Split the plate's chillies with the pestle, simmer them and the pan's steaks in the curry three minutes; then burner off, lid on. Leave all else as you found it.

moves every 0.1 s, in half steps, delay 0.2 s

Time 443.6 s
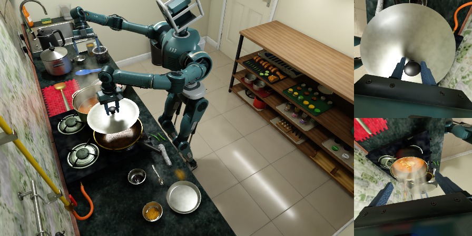C546 R371680558521583449592501539110e399671638 L420704457495599491413491452039e498660462

R519516486507492505490
R539536469513484509475
R556552454519476513500
R562558449520472514472
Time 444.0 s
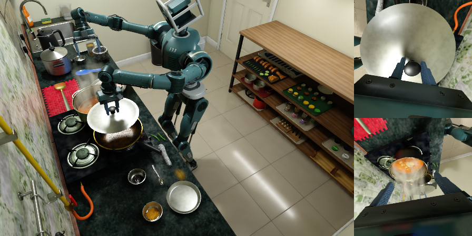C546 R375684555521586454590502544097e399671636 L420704457495599491413491452039e498660463

R566560448522472516500
R568562447523472517475
R563560448522472516500
R562562449520472514486
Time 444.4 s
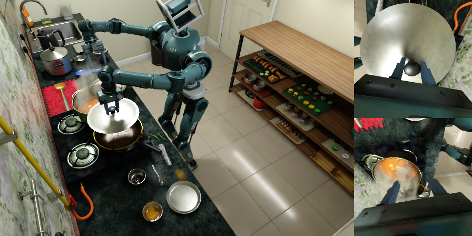C546 R388696543518595473579503562061e398672625 L420704457495599491413491452039e498660462

R550566460515480511500
R536568471509486508500
R521566482505492503500
R512556490
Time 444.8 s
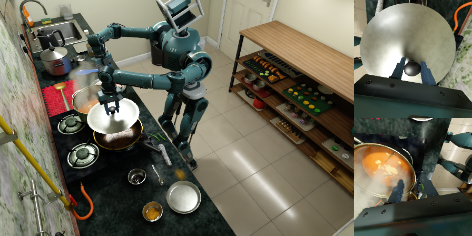C546 R399710534513598487567501574047e399675613 L420704457495599491413491452039e498660463

R506532495
R503512500
hold
hold
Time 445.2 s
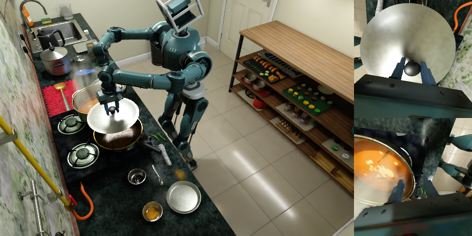C546 R401718533513598488566500575047e399679612 L420704457495599491413491452039e498660463

hold
hold
hold
hold
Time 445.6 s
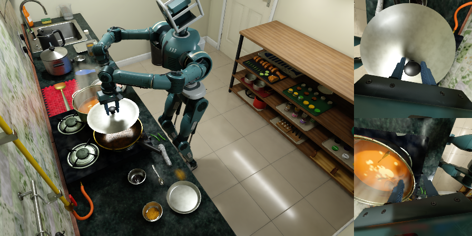C546 R401718533513598488566500575047e399679613 L420704457495599491413491452039e498660462

R502516496
R505534493
R508544493501500502500
R506542495
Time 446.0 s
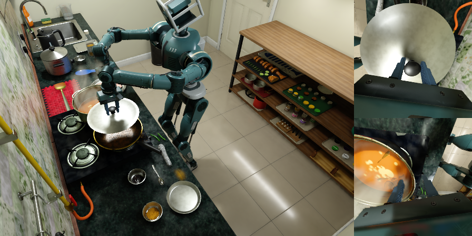C546 R401722532513598488566500575047e399680612 L420704457495599491413491452039e498660462

R506538495
R505532496
R505528496
R503526497
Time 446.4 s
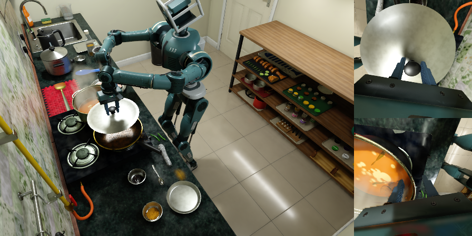C546 R402730531513599489567500575047e399684611 L420704457495599491413491452039e498660462

R502518499
hold
hold
R501498502500500500460
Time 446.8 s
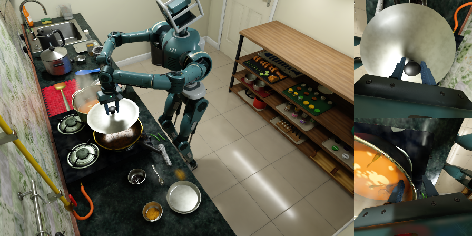C546 R403734530513599489566500575047e399686611 L420704457495599491413491452039e498660462

R501498502500500500460
R500498500500500500460
R500500500500500500467
hold
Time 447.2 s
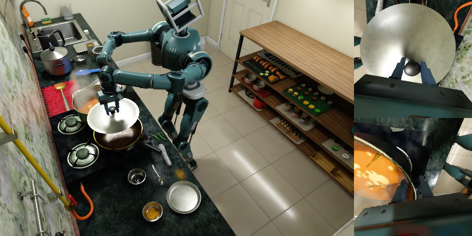C546 R403733531513599489566500575024e399686611 L420704457495599491413491452039e498660462

hold
hold
hold
R504500502503498497500
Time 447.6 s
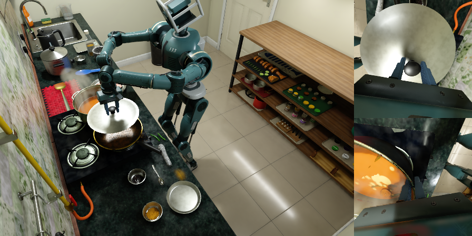C546 R402733531511599487567502574010e399686612 L420704457495599491413491452039e498660463

hold
hold
R507500502
R510500505
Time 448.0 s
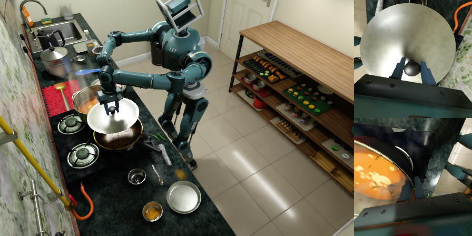C546 R402733531511599487567502574010e399686612 L420704457495599491413491452039e498660462

R511500509
R513500512
R513500512
R513500512
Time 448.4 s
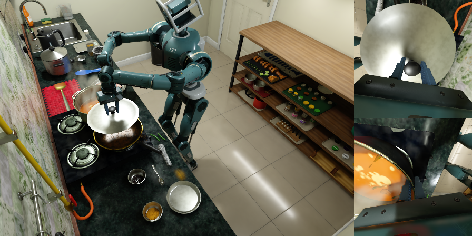C546 R403734531511598486567503574010e398686613 L420704457495599491413491452039e498660462

R513500512
R512500514
R512500514
R512500514
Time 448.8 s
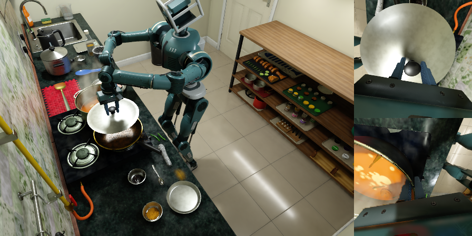C546 R405734533511598487567503574010e398686615 L420704457495599491413491452039e498660462

R512500514
R512500514
R510500512
R510500512
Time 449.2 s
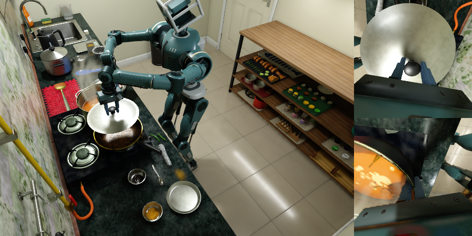C546 R407733535511598487567503574010e398686617 L420704457495599491413491452039e498660462

R512498514
R512498514
R512498514
R512498514
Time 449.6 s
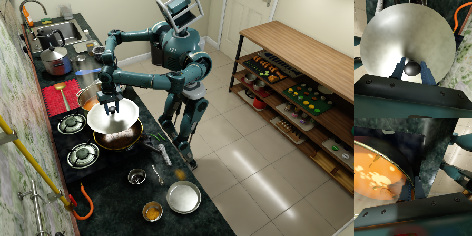C546 R408733537511598487567503574010e398686619 L420704457495599491413491452039e498660462

R509498511
hold
hold
hold
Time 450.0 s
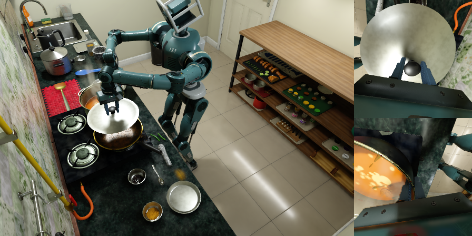C546 R409733538511598487567503574010e397686620 L420704457495599491413491452039e498660462

hold
hold
R501500502500500500500
hold
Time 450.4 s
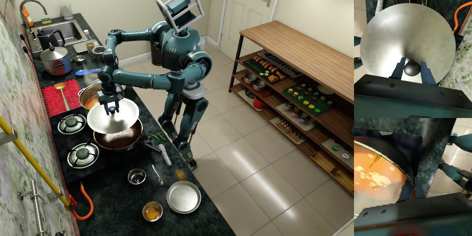C546 R409733538511598487567503574010e398686620 L420704457495599491413491452039e498660462

hold
hold
R501500502503500497534
hold
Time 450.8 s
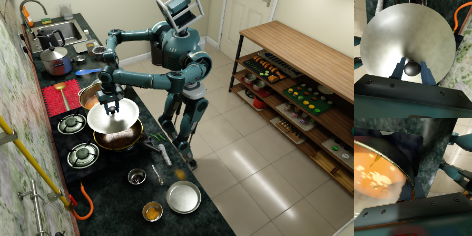C546 R409733538510598485567504574010e397686620 L420704457495599491413491452039e498660463

hold
hold
hold
hold
